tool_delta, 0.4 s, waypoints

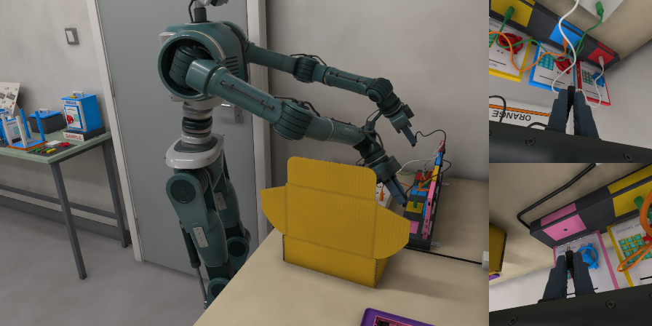R 427 567 1048, 47 77 -44, 69 0 73, 10. L 522 458 1252, 58 81 6, 10 -15 98, 10. Base. Camera 676, -2 38 93, 100 6 0

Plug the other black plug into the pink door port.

R502496538495500497490 L505483499505497496490
